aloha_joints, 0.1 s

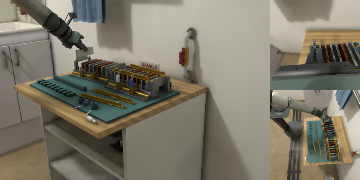R joints -115 -54 -126 107 -133 5 -99, 658 -190 129, 75 14 -64, 18 -98 -1, 8. Torso joints 456. Base. Camera -59 -1367 400, 62 71 -34, 75 -66 -2
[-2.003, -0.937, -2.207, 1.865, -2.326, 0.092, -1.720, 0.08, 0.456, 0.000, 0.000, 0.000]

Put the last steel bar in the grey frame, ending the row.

[-1.993, -0.993, -2.182, 1.862, -2.356, 0.128, -1.736, 0.00, 0.456, 0.000, 0.000, 0.000]
